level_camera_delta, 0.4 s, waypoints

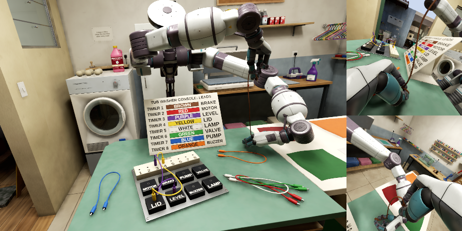R 359 148 847, -3 100 5, 87 0 49, 0, tips 23 43 153, 26 69 155, 8 56 79. L 361 508 888, -35 60 72, 92 7 39, 0, tips 20 -45 153, 25 -72 155, 9 -55 80. Base. Camera 536, -2 35 94, 100 7 0

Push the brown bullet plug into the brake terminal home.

R420530470508525503500t503521493i503479491m500499501 L500460500500500499501t505480493i502520492m500499498 B500500500
